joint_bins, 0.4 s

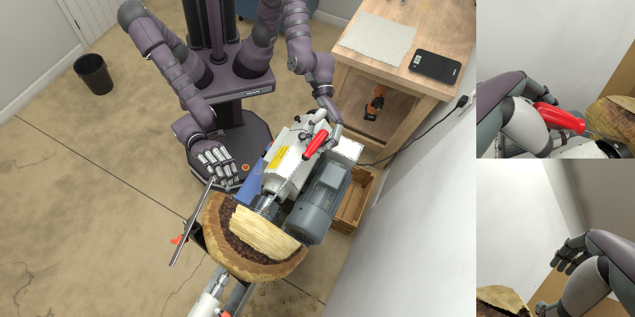R joints -9 24 3 108 -16 -57 -19, 769 -113 1305, 94 21 -26, 21 24 95, 58, tips 15 6 139, 21 78 140, 4 79 140, -12 79 136, -27 82 121. L joints -65 17 -61 109 19 -2 38, 685 163 1242, 55 -60 -57, -78 -62 -10, 16, tips 15 -27 139, 19 -62 142, 5 -52 140, -12 -47 134, -28 -51 120. Torso joints 573. Camera 1102 -147 2053, -47 9 -88, 24 97 -3

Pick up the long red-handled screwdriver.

130 124 132 134 124 138 148 81 128 137 128 128 118 128 128 118 128 128 118 128 128 118 128 128 128 128 128 128 128 128 1 128 128 128 128 128 128 128 128 128 128 128 128 128 128 128 128
